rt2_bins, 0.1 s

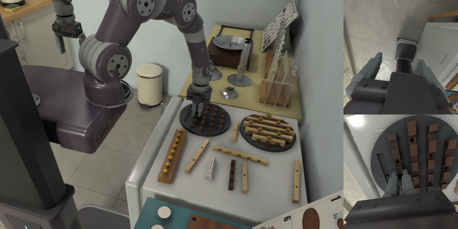R 403 -395 29, 1 0 -100, -2 -100 0, 13. L 387 147 231, 0 0 -100, 0 -100 0, 94. Base. Camera -475 -504 704, 76 19 -62, 27 -96 3

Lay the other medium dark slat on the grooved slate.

0 128 128 128 128 128 128 189 128 128 128 128 128 128 0 128 128 128
